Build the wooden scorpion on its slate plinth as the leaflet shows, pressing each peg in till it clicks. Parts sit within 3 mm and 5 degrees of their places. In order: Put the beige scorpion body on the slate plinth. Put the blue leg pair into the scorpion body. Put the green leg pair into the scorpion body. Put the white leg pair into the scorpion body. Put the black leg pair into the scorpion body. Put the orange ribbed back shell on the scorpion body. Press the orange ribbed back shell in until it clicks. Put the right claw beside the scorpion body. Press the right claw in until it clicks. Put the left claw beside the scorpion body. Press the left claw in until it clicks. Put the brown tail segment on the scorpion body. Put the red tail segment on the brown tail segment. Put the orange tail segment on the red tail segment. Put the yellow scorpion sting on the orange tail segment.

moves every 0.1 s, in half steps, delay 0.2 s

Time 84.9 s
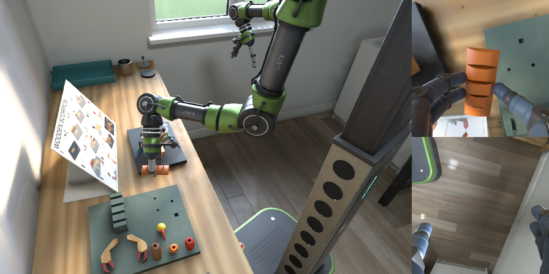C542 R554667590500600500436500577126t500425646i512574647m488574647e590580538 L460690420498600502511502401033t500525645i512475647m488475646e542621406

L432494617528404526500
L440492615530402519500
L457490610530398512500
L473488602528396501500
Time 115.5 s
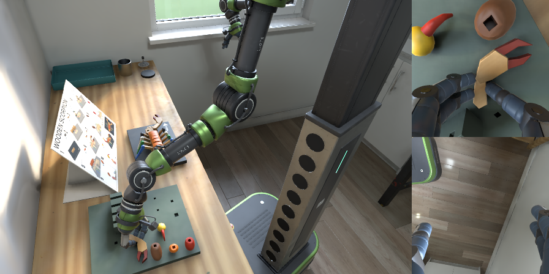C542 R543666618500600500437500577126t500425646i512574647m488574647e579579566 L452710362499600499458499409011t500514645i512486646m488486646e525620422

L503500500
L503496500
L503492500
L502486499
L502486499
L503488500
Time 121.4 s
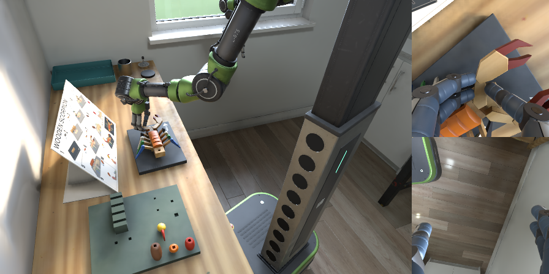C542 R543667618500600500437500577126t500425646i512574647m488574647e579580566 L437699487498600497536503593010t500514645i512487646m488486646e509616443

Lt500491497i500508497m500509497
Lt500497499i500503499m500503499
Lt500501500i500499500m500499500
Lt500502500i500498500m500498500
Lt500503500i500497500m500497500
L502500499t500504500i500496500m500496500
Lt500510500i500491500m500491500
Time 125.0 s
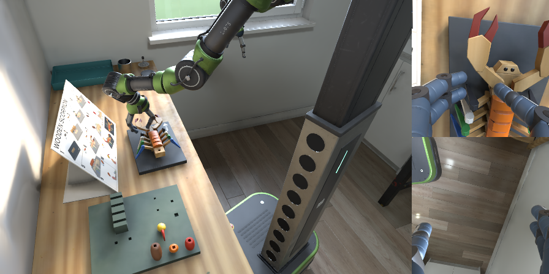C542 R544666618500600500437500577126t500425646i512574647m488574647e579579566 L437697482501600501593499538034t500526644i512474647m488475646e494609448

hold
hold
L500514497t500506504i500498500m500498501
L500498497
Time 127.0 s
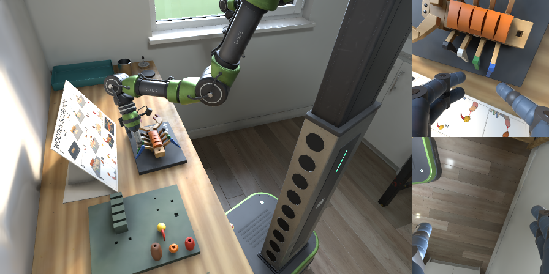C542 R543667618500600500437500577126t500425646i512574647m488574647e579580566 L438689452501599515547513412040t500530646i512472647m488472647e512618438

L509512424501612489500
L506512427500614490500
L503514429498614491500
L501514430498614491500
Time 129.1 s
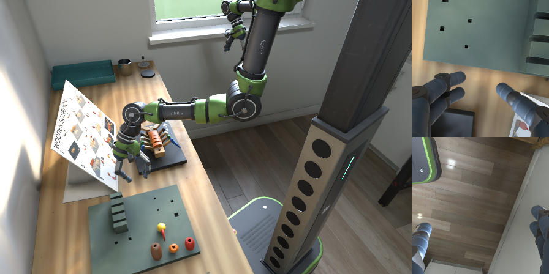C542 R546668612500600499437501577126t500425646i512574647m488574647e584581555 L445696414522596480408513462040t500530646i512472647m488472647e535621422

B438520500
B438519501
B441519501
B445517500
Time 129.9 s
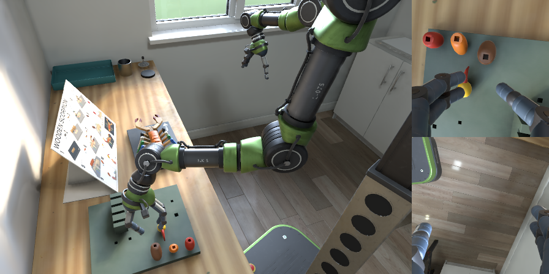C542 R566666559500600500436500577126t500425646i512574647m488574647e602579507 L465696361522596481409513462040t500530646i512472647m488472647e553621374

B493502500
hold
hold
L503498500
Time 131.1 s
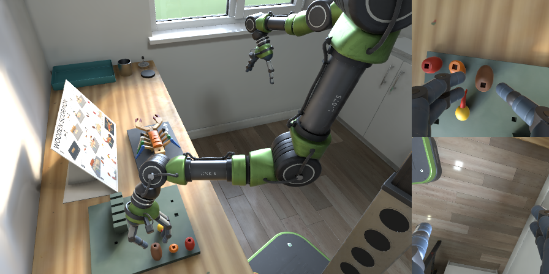C542 R570666551500600500436500577126t500425646i512574647m488574647e605580499 L469696353522596481409513462040t500530646i512472647m488472647e557621365

hold
L500516497501502502500
L498536497
L496548498
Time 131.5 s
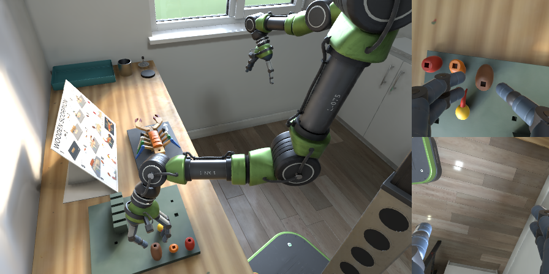C542 R570667551500600500436500577126t500425646i512574647m488574647e605580499 L469696353522596481409513462040t500530646i512472647m488472647e557621365

L499548498
L500538500
L502528499
hold
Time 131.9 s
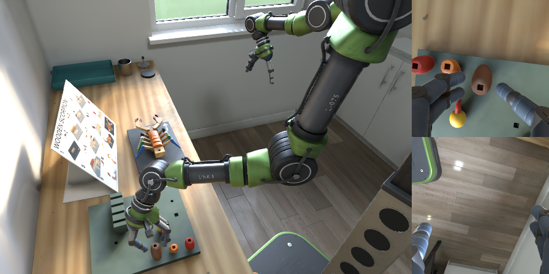C542 R570667551500600500436500577126t500425646i512574647m488574647e605580499 L468703353522596481408513463040t500530646i512472647m488472647e555621365

hold
hold
L502500499
hold
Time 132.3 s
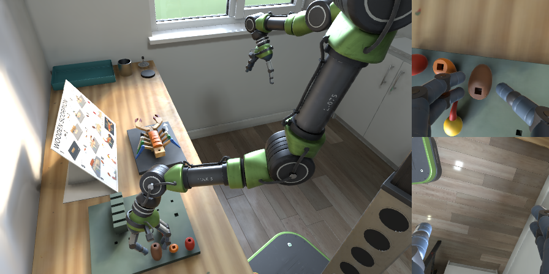C542 R570667551500600500436500577126t500425646i512574647m488574647e605580499 L468706353521596481408513463040t500530646i512472647m488472647e554621365

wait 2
Lt500496500i500505500m500504500
Lt500495500i500506500m500505500
Lt500495500i500506500m500505500
Lt500495500i500506500m500505500
Lt500495500i500506500m500505500
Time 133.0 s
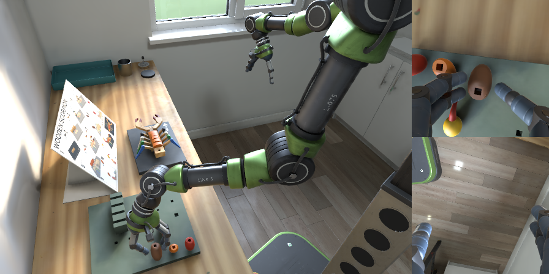C542 R570667551500600500436500577126t500425646i512574647m488574647e605580499 L468706353521596481408513463034t500527646i512476647m488475647e554621365

Lt500495500i500506500m500505500
Lt500499500i500502500m500501500
Lt500492497i500507497m500506498
Lt500484494i500513495m500512496
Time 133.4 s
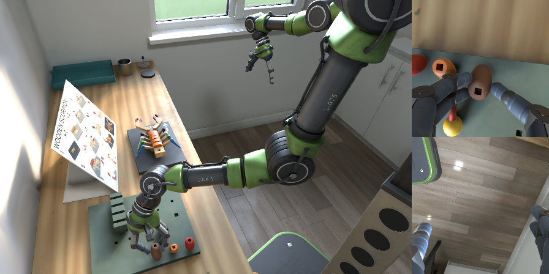C542 R570667551500600500436500577126t500425646i512574647m488574647e605580499 L468706353521596481408513463025t500522646i512481647m488480647e554621365

Lt500478490i500517493m500516494
hold
Li500517493m500516494
L503496500t500481492
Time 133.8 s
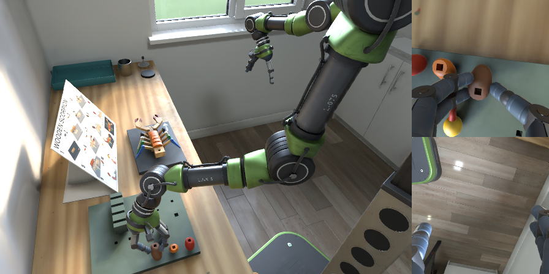C542 R570667551500600500436500577126t500425646i512574647m488574647e605580499 L468706353521596481408513463021t500520645i512482647m488481646e554621365

L503484500i500518493m500517494
L503470500
L502454506500494500500
L501444517500484500500
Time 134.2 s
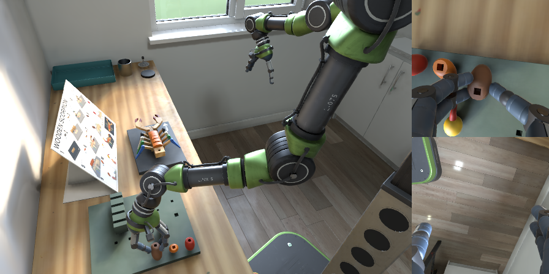C542 R570667551500600500436500577126t500425646i512574647m488574647e605580499 L468706353521596481408513463021t500519644i512482647m488481646e554621365

L498442542501460502500
L495448568501434502500
L492456590501412502500
L490466601503400500500
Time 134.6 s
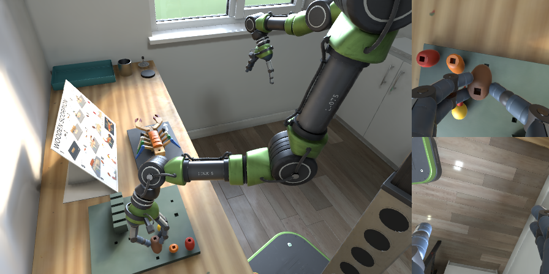C542 R570667551500600500436500577126t500425646i512574647m488574647e605580499 L468698356522596483412513455021t500519644i512482647m488481646e555621366

L491474609501394502500
L492478610501392502500
L494480609501392502500
L494482609502392503500
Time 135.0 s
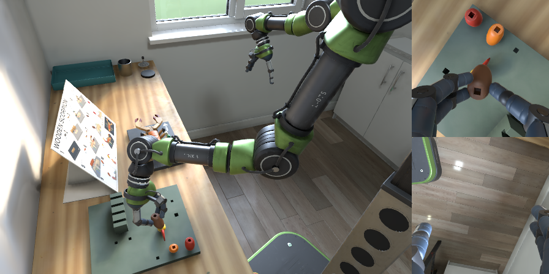C542 R570667551500600500436500577126t500425646i512574647m488574647e605580499 L467692372526596498445513417021t500519644i512482647m488481646e545619369

L492484610502392503500
L486486612504394505500
L476490615507398509500
L466492616511400514500
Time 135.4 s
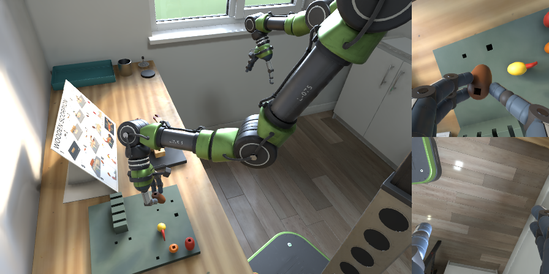C542 R570667551500600500436500577126t500425646i512574647m488574647e606580499 L465690390520597513502513401021t500519644i512482647m488481646e535616374

L467492614514402515500
L477490610513400510500
L489486605511400504500
L504484599508402497500
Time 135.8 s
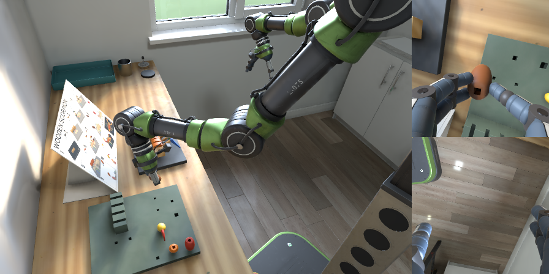C542 R569667551500600500436500577126t500425646i512574647m488574647e606580499 L460689410502597525553520418021t500519644i512482647m488481646e529613379

L519482592503404488500
L529482586499404483500
L527484590498404484500
L520490594497402487500
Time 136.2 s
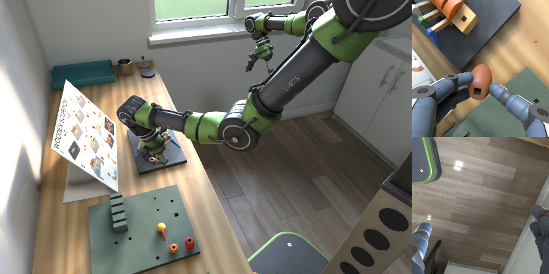C542 R570667551500600500436500577126t500425646i512574647m488574647e606580499 L459686426487596525588522459021t500519644i512482647m488481646e527612383

L510498597499404493500
L504510593501410494500
L503522572502432499500
L502532544502458499500
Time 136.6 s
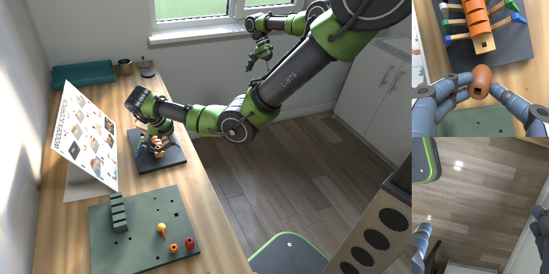C542 R570667551500600500436500577126t500425646i512574647m488574647e606580499 L462685441483598514598515510021t500519644i512482647m488481646e527610387

L500528520503480500500
hold
Lt500482493m500517493
hold
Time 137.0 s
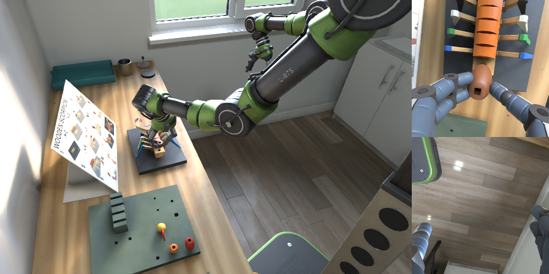C542 R570667551500600500436500577126t500425646i512574647m488574647e606580499 L462689450481598509591514539021t500519644i512482647m488481646e526608392

hold
hold
L503504498501500504500
L503508498
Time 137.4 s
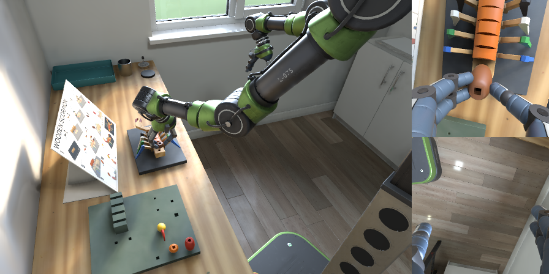C542 R570667551500600500436500577126t500425646i512574647m488574647e606580499 L462690451480598509591514540021t500520644i512482647m488481646e526608392

L503512498501500504500
L500512497
L500514497
L502514499501500502500
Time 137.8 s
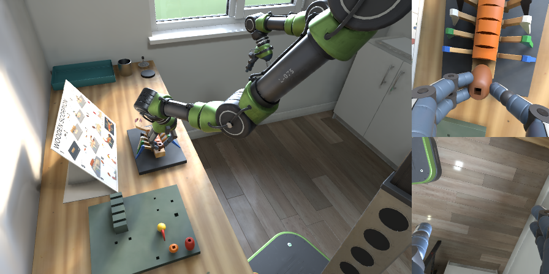C542 R570667551500600500436500577126t500425646i512574647m488574647e606580499 L462691451479597510590516540021t500520644i512482647m488481646e526609391

hold
L502504499
hold
hold
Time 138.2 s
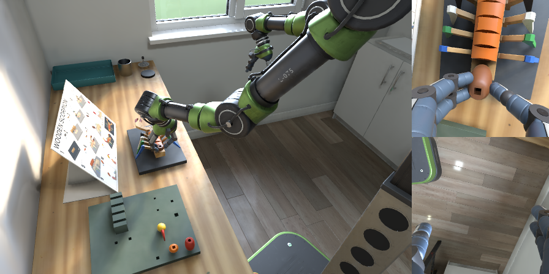C542 R570667551500600500436500577126t500425646i512574647m488574647e606580499 L461694450478597510590516540021t500520644i512482647m488481646e526609391

hold
L502502499
L501506502
L500510503
L501512504
L499512506
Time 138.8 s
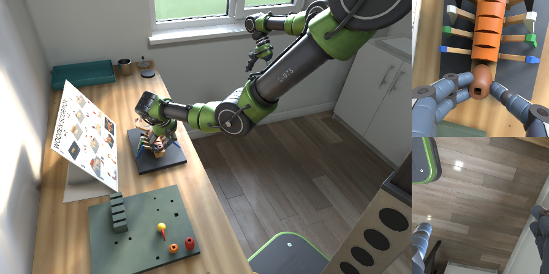C542 R570667551500600500436500577126t500425646i512574647m488574647e606580499 L461695451478597510590516540021t500520644i512482647m488481646e526608392

L499516508
L497520510
L496522511t500480492i500517493m500516494
L496522511
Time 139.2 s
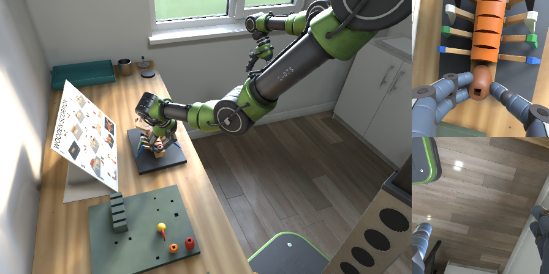C542 R570666551500600500436500577126t500425646i512574647m488574647e605580499 L461695451478597510590516540021t500519644i512482647m488480646e524607393

hold
hold
hold
hold
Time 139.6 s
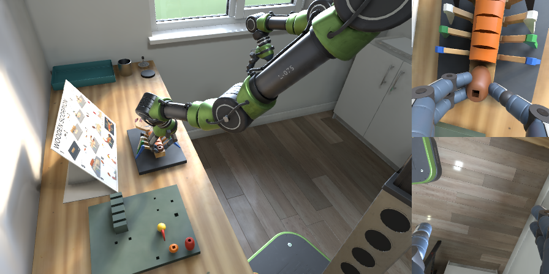C542 R570666550500600500436500577126t500425646i512574647m488574647e605579499 L461696451478597510590516540021t500518643i512481646m488478646e523606394

hold
L498504501t500491497i500510497m500510498
L502496496t500501500i500500501m500501500
L501494494t500502500i500498500m500499500
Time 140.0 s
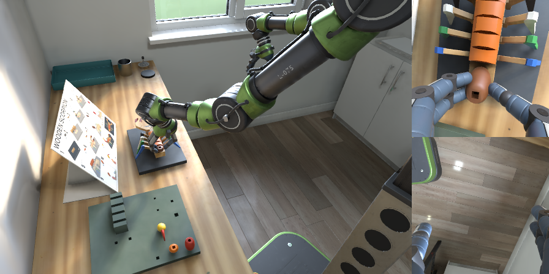C542 R570666551500600500436500577126t500425646i512574647m488574647e605579499 L461696451478597510590517541022t500518643i512481646m488478646e523606394

L502494496t500502500i500497500m500498500
Lt500503500i500496500m500497500
L505490496
L505474493500502500500i500498500
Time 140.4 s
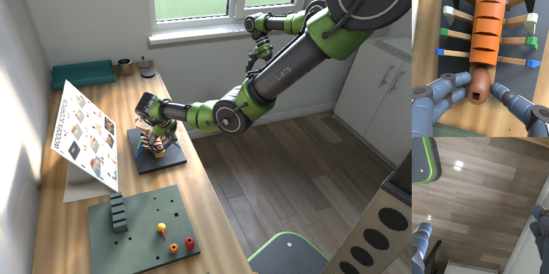C542 R569667552500600500437500577126t500425646i512574647m488574647e605580499 L461696452478597510590516540027t500521644i512479647m488475646e525608393

L507456489500506500500t500502501i500496500m500501500
L521450471500526497500t500503501m500501500
L539454446501546494500t500504501m500501500
L556470423499568493500t500503501m500499500
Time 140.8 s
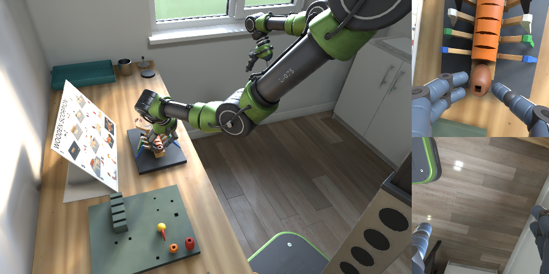C542 R570667551500600500436500577126t500425646i512574647m488574647e606580499 L462691450478597511591516538032t500524644i512475647m488473646e526609391

L560482408499578493500t500502501
L546498406501584504500
L524508410504584515500t500501500
L509516414503584523500
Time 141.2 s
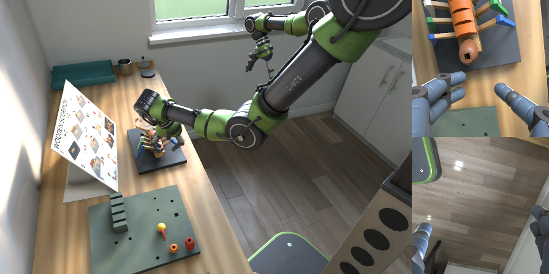C542 R570667551500600500436500577126t500425646i512574647m488574647e606580499 L470687439486597518599514503037t500527645i512473647m488473647e533613385

L505516415498586524500
L511516410492586522500
L517514405487586515500
L528512397482586509500
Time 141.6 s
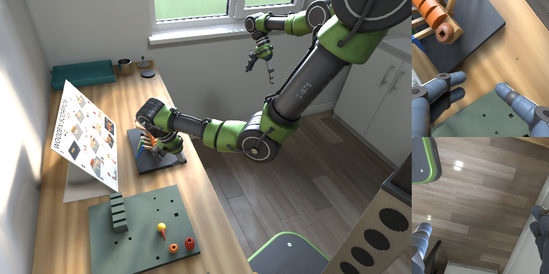C542 R570667551500600500436500577126t500425646i512574647m488574647e606580499 L471689425485595526587525458038t500528645i512473647m488473647e539617378

L536510390477586503500
L549506381471584495500
L559502375469582489500
L573496369467578480500
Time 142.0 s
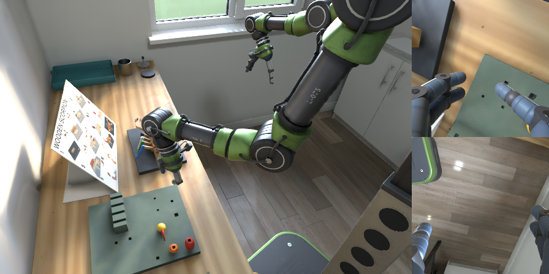C542 R570667551500600500436500577126t500425646i512574647m488574647e606580499 L476691408492597523556523420038t500528645i512473647m488473647e547619374

L580492369466574476500
L574492374470572478500
L560496379475574484500
L541502387481578492500
